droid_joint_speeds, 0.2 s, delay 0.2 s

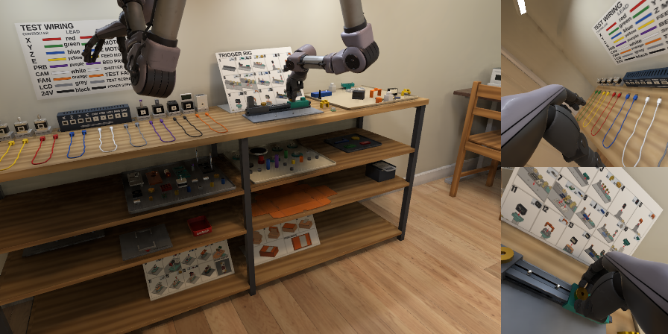R joints -9 22 98 4 -56 32, 432 -429 911, 0 1 -100, 92 -38 0, 19, tips 15 31 124, 22 65 125, 5 64 125, -11 40 61, -27 38 56. L joints 10 16 130 155 106 -143, 472 334 1141, 12 23 -97, -62 -74 -25, 96, tips 15 12 123, 26 -105 124, 5 -106 125, -16 -106 122, -40 -102 103. Torso joints 701. Base. Camera -711 622 1236, 75 -52 -39, -59 -81 -5

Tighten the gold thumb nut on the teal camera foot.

[0.43, -0.38, -0.45, -0.86, -0.86, 1.47, 0.95, 0.000, 0.000, 0.000, 0.000, 0.000, 0.000, 0.000, 0.000, 0.000, 0.000, 0.003, -0.005, 0.000, 0.003, -0.008, 0.00, 0.00, 0.00, 0.00, 0.00, 0.00, 0.00, 0.000, 0.000, 0.000, 0.000, 0.000, 0.000, 0.000, 0.000, 0.000, 0.000, 0.000, 0.000, 0.000, 0.000, 0.000, 0.000, 0.000, 0.000, 0.00]
